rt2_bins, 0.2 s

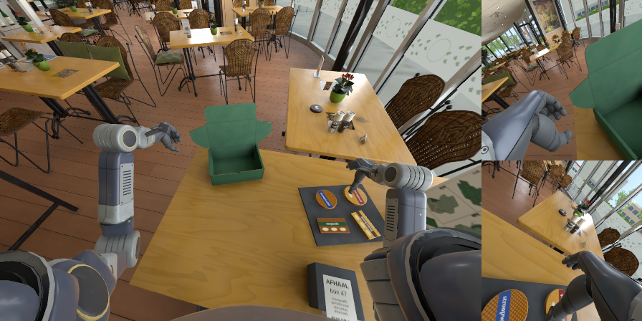R 426 -457 114, 5 1 -100, 92 -38 5, 96, tips 15 -12 123, 21 105 125, 4 106 125, -12 106 122, -28 105 102. L 554 219 209, 16 -27 -95, -99 -7 -15, 28, tips 15 -25 124, 21 -68 125, 4 -69 125, -13 -69 121, -28 -71 109. Base. Head -3 52. Camera 108 -5 657, 62 -3 -78, -5 -100 0

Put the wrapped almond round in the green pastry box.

0 119 104 116 132 130 117 0 128 128 128 128 128 128 128 128 128 128 128 128 128 128 128 128 128 128 128 128 128 179 128 128 128 128 128 128 128 128 128 128 128 128 128 128 128 128 128 128 128 128
